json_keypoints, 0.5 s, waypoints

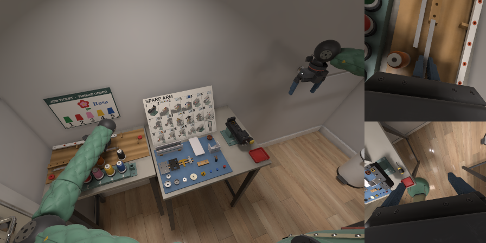R 755 -340 1189, 0 0 -100, 0 -100 0, 110. L 732 766 890, -7 49 -87, 98 19 2, 11. Base. Camera 125 361 1722, 68 -9 -73, -13 -99 0
{"right": {"points": [755.3, -340.2, 1309.0, 755.0, -275.4, 1188.9, 755.0, -405.4, 1189.1]}, "left": {"points": [741.3, 706.4, 993.8, 747.7, 768.5, 890.1, 717.0, 762.6, 889.4]}, "base": [0.0, 0.0, 0.000]}

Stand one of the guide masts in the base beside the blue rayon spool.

{"right": {"points": [754.9, -340.8, 1309.1, 754.7, -275.8, 1189.1, 754.7, -405.8, 1189.1]}, "left": {"points": [731.0, 719.8, 1120.7, 742.3, 727.5, 1001.1, 722.5, 723.6, 1000.7]}}
